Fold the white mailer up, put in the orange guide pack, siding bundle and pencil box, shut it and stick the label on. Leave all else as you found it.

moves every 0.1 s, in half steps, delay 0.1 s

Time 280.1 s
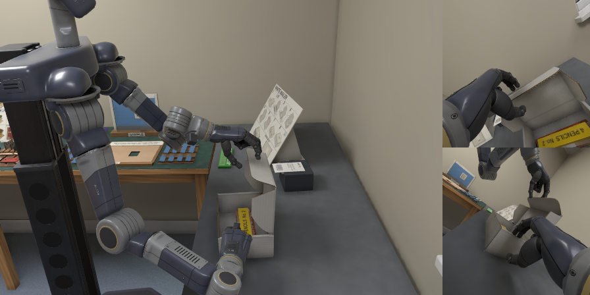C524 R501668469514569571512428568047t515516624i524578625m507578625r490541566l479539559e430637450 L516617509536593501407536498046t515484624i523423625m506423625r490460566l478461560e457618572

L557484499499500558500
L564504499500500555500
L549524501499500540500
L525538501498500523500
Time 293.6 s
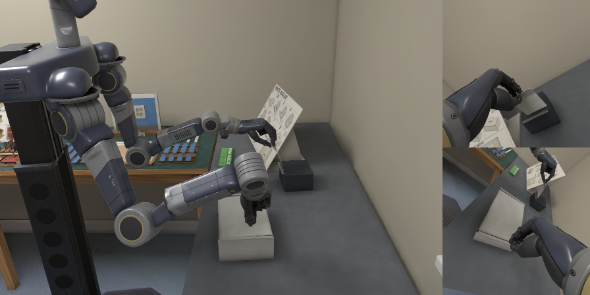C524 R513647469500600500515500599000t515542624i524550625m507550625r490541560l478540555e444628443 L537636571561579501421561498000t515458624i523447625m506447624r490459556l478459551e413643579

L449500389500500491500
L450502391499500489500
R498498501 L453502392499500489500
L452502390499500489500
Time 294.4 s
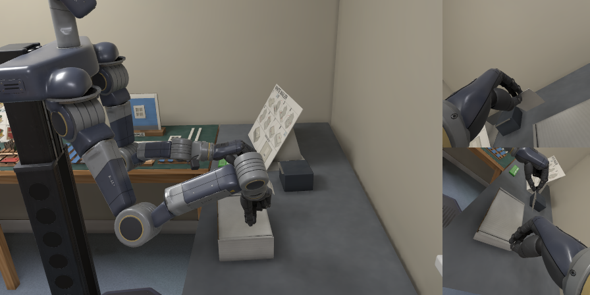C524 R513646469500600500515500599000t515542624i524550625m507550625r490541560l478540555e444628443 L517636522572569501431572498000t515458624i523447625m506447624r490457556l478459551e409644574

L455500402500500491500
L465500421498500492500
L474500446t500492497r500500499
L484500472499502498500
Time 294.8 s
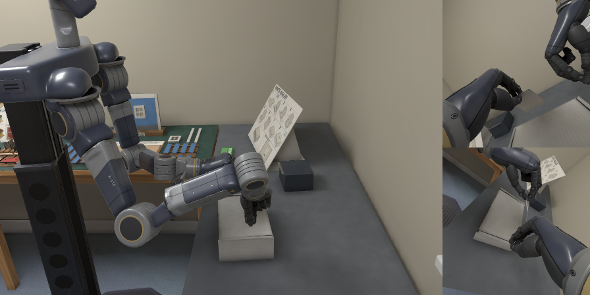C524 R513646469500600500515500599000t515542624i524550625m507550625r490541560l478540555e444628443 L509636502576565502435576498000t515458624i523447625m506447624r490457556l478459551e415642568

hold
L498500501500500500500
hold
L498500501
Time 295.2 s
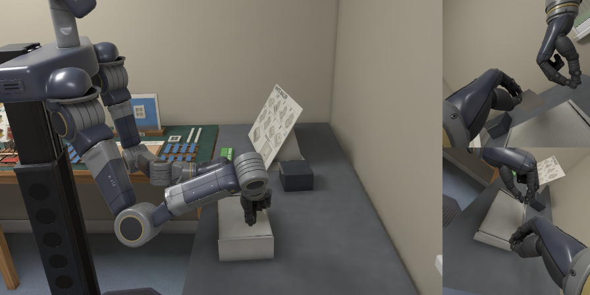C524 R513646469500600500515500599000t515542624i524550625m507550625r490541560l478540555e444628443 L508636500577564502436577499000t515458624i523447625m506447624r490457556l478459551e416642567

L496512502
L492528502
R501500506 L487538502
R503502512499498498500 L482538500
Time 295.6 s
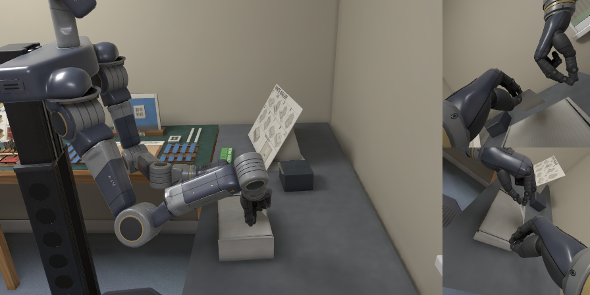C524 R513646469500600500515500599000t515542624i524550625m507550625r490541560l478540555e444628443 L507640499577564501436577499000t515458624i523447625m506447624r490457556l478459551e414642568

R514506529499490498500 L476534500
R527510547500482500500 L470530501
R532516567500478500500 L470532501
R530520581500480500500 L472532502
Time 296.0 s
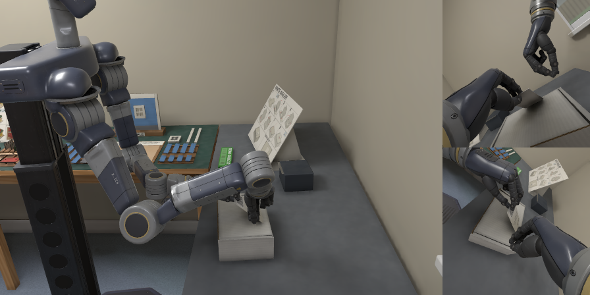C524 R517648476500600500506500600000t515542624i524550625m507550625r490541560l478540555e451625446 L501648499577564501436577499000t515458624i523447625m506447624r490457556l478459551e412643570

R516524590500488500500 L477532502
R501528590499496498500 L483528501
R492534572 L486526502t499493497
R494538547 L487524502
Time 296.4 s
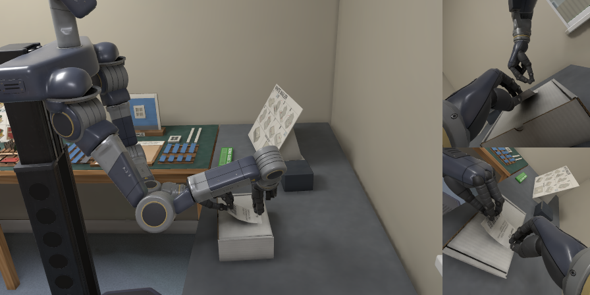C524 R520655495500600500498500600000t515542624i524550625m507550625r490541560l478540555e454626453 L497655499577564502436577499000t515458624i523447625m506447624r490457556l478459551e410644572

R496538524 L491518500
R497530508 L496508500
R496520502 L496502500
R498518501i499498499m499498499
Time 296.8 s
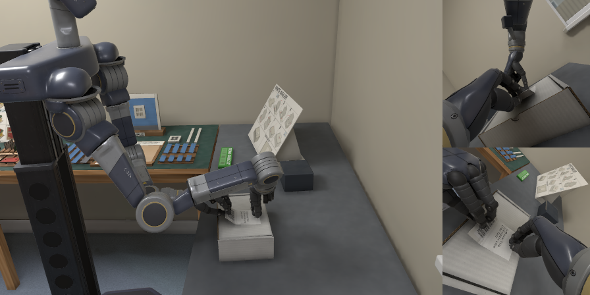C524 R520662500500600500498500600000t515542624i524550625m507550625r490541560l478540555e452628455 L496658499577564501436577498000t514459623i523448625m506447624r490457556l478459551e410644572

R498518501t501508497i498496498m499496498r500500499l500500499
Rr499501498l500501498
Ri499496499r499501497
R498518501l501501498
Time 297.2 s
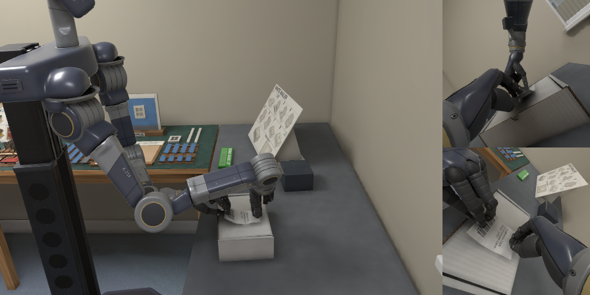C524 R520662500501600500498500600000t515542624i523550625m506550625r490542559l478541553e452627455 L496659499577564502436577499000t514459623i523448625m506447624r490457556l478459551e410644572

Ri499496499r500501498l500501498
hold
hold
L503498501
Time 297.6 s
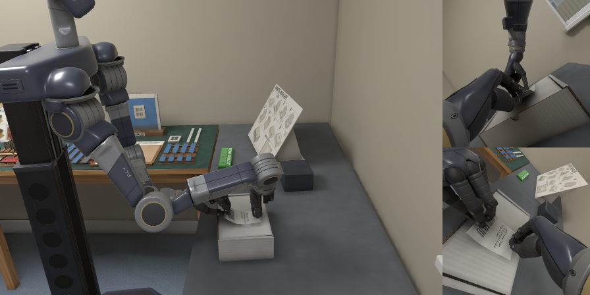C524 R520662500501600500498500600000t516542624i523549625m506549625r490543557l478542551e452627455 L496659499577564501436577499000t514459623i523448625m506447624r490457556l478459551e410644572

hold
hold
hold
hold
Lt500494498i499504499m500502499
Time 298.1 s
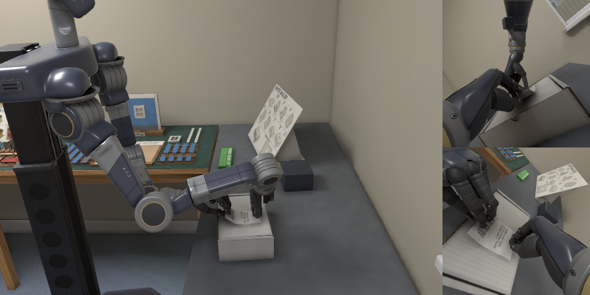C524 R520662500501600500498500600000t516542624i523549625m506549625r490543556l478542551e452627455 L496658499577564501436577499000t514459623i523448625m506447624r490457556l478459551e410644572

Lt500498500i500501500m500501500
Lt500501500i500499500m500499500
Lt500502500i500498500m500498500
Lt500503500i500496500m500496500
